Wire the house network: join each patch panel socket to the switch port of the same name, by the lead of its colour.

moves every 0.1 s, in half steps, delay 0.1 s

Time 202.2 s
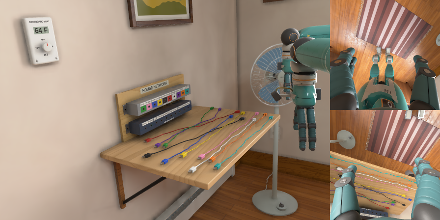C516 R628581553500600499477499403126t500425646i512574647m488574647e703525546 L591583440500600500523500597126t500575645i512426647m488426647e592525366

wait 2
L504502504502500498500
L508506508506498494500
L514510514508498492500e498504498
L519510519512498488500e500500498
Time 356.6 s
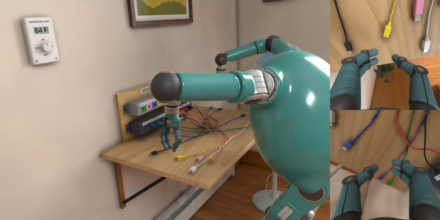C516 R575610669498599512400498495029t500476646i512523647m488523646e650536661 L497623524489599494563502422029t500524645i512477646m488477646e500543456

L512508438500470500500
L510506446500472498500
L509506460498478498500
L505504476498488500500
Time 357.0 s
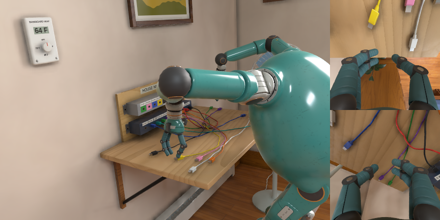C516 R575610669498599512400498495029t500476646i512523647m488523646e650536661 L500624513491599492577502436029t500524645i512477646m488477646e506539448

L502502490
hold
hold
hold
B496498500
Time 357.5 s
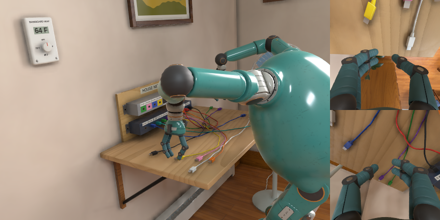C516 R575610669498599512400498495029t500476646i512523647m488523646e650536661 L500625511491599491578502438029t500524645i512477646m488477646e506538447

B485493501
B471486501
B463482501
B464482501
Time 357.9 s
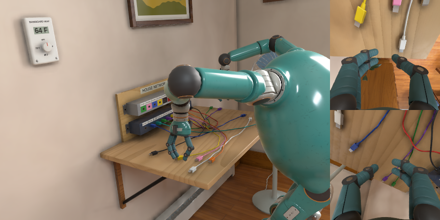C516 R585610666498599512400498495029t500476646i512523647m488523646e660536658 L511625508491599491578502438029t500524645i512477646m488477646e518538444

B474487501
hold
hold
L494508502 B500500500
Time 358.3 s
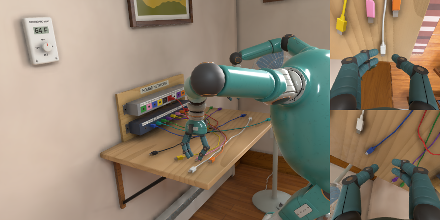C516 R593610664497599512400498495029t500476646i512523647m488523646e668536656 L519624506491599491578502438029t500524645i512477646m488477646e525538442

L508518500t500499500i500501500
L522530497500498500500t500494498i500505499m500504499
L518542499500496500500t500499500i500501500m500501500
L508548502t500494498i500504499m500505499
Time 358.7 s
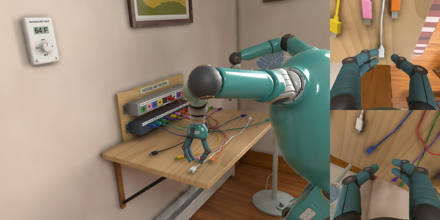C516 R593610663497599512400498495029t500476646i512523647m488523646e668536656 L522631505491599491579502439024t500521644i512480646m488479646e524541443

L504542500500498498500t500500501i500501501m500502501
L504530500t500497500i500503500m500503500
L508526496t500492497i500507498m500505500
Lt500486495i500511496m500508500
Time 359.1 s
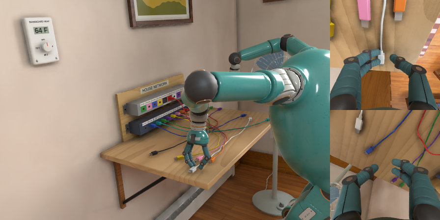C516 R593610664497599512400498495029t500476646i512523647m488523646e668536656 L521635506489599492580504440017t500517644i512483646m488483643e522543444

Lt500489496i500509497
Lt500508504i500495502m500495506
L510520492t500512505i500493503m500490508
Li500492503m500487509
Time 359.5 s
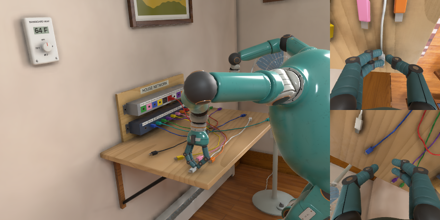C516 R593610664498599512400498495029t500476646i512523647m488523646e668536656 L522635506490599492580503440011t500516645i512483646m488491640e522544445

Lm500485509
Li500499500m500483509
L504518494t500504500i500498499m500478510
L504504494t500504500m500475510
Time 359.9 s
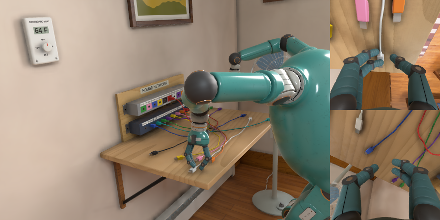C516 R593610664498599512400498495029t500476646i512523647m488523646e668536656 L522635506490599492580503440019t500520646i512479647m488489641e522543444

L504488494m500473510
L498472498m500472508
L496460500m500478504
L500460500m500502499
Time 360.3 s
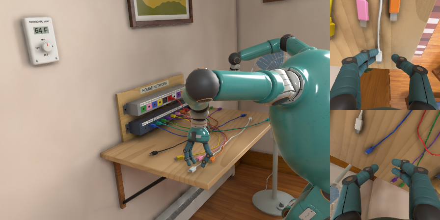C516 R593610664498599512400498495029t500476646i512523647m488523646e668536656 L522629505492599491580501440037t500523646i512477647m488462651e524540443

L502470500m500514496
L500484500m500515496
Lm500509497
L500500500m500504499
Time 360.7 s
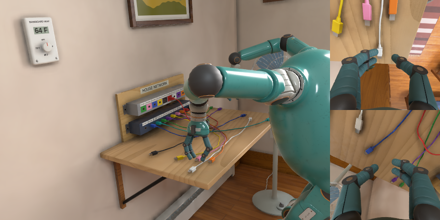C516 R593610664498599512400498495029t500476646i512523647m488523646e668536656 L522625505492599491580501440030t500523646i512477647m488475647e525538442

hold
hold
L500500500
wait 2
L488518502t500498500i500501500m500502500
L478534507t500493498i500505499m500506499
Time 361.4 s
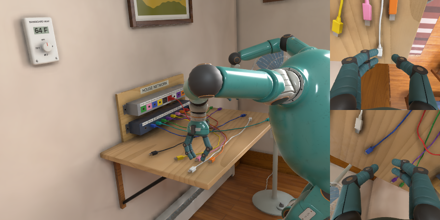C516 R593610664498599512400498495029t500476646i512523647m488523646e668536656 L521626506492599491580501440028t500523646i512477647m488477647e525539442

L478542507t500498500i500501500m500502500
L482544505t500493498i500506499m500506499
L492540502t500501500i500501500m500501500
L498530500t500496499i500503499m500504499
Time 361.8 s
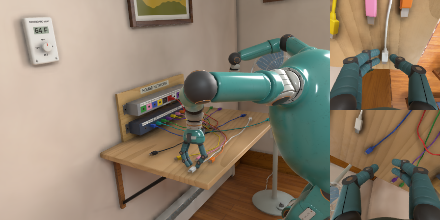C516 R593610664498599512400498495029t500476646i512523647m488523646e668536656 L518635507492599491580501440018t500517644i512482646m488482646e522544445

L500518500t500503501i500499500m500499500
Li500499501
Li500498502
Lt500504502
hold
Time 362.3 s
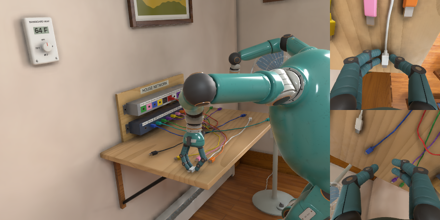C516 R593610664498599512400498495029t500476646i512523647m488523646e668536656 L518637507492599492580502440018t500518645i512483645m488482646e521545445

Lt500504502i500496502
Li500496503
Lt500505502i500495503
Lt500499502i500500502m500503501
L500508500t500497501i500503501m500504501
L498506500t500496500i500504500m500505500
L496508500t500494500i500505500m500506500
